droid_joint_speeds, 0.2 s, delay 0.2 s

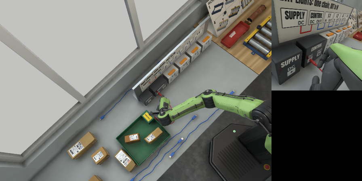R joints 11 45 76 -107 137, 369 -614 86, 14 -35 -93, -84 -54 8, 12, tips 17 28 107, 18 67 108, 6 43 74, -10 40 66. Torso joints 758. Base. Camera 569 -208 1621, -8 -35 -93, -80 58 -15

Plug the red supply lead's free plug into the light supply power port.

[-0.28, -0.21, 0.34, 0.11, -0.21, 0.88, 0.000, 0.000, 0.000, 0.000, 0.000, 0.000, 0.000, 0.000, 0.000, 0.000, 0.000, 0.000, 0.000, 0.000, 0.000, 0.00]
